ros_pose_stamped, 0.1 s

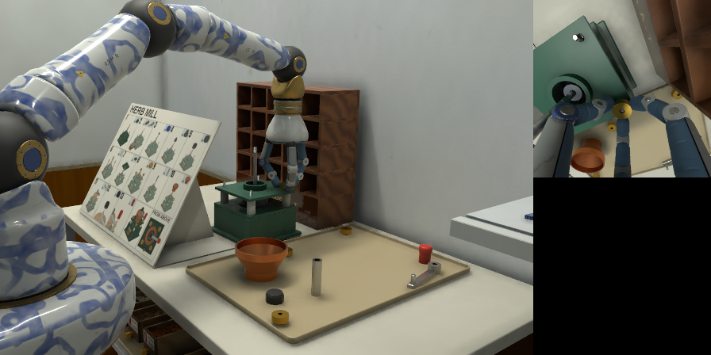R 639 159 941, 0 -1 -100, 58 -81 1, 24, tips 0 -20 146, 18 10 146, -16 11 146. Base. Camera -52 -717 1219, 57 79 -23, 81 -59 1
pose: {position: {x: 0.6395, y: 0.1589, z: 0.9407}, orientation: {x: 0.953, y: 0.304, z: -0.002, w: 0.004}}
gripper: {position: 0.0240}
thumb: {thumb_x: 0.0000, thumb_y: -0.0202, thumb_z: 0.1456}
index: {index_x: 0.0178, index_y: 0.0098, index_z: 0.1459}
middle: {middle_x: -0.0163, middle_y: 0.0109, middle_z: 0.1459}
base: {forward: 0.0000, left: 0.0000, turn_left: 0.000}

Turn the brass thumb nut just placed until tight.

pose: {position: {x: 0.6394, y: 0.1591, z: 0.9440}, orientation: {x: 0.869, y: 0.495, z: -0.006, w: -0.005}}
gripper: {position: 0.0223}
thumb: {thumb_x: 0.0000, thumb_y: -0.0182, thumb_z: 0.1446}
index: {index_x: 0.0171, index_y: 0.0082, index_z: 0.1453}
middle: {middle_x: -0.0155, middle_y: 0.0110, middle_z: 0.1455}
base: {forward: 0.0000, left: 0.0002, turn_left: 0.000}
